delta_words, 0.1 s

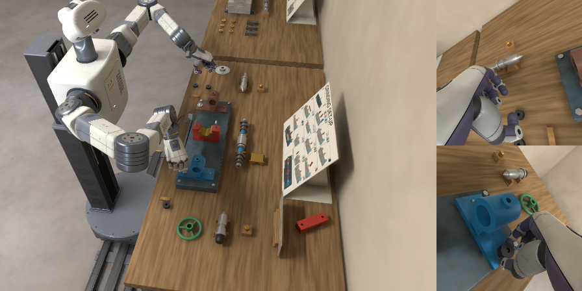R -145 1080 873, 0 100 0, 39 0 -92, 10, tips 14 30 125, 16 65 125, 7 45 70, -10 42 62, -22 41 56. L -63 1014 1408, 0 100 -1, -98 0 -21, 19, tips 17 -23 107, 17 -71 108, 6 -43 75, -10 -40 66, -21 -39 59. Base. Camera 1145, 0 74 68, 100 0 0

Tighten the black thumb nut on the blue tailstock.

R right 0 open 1t502498499i499503500m500500500r500500499l500500500 L right 0 open 1t500500500i500500500m500500499r500500500l500500500
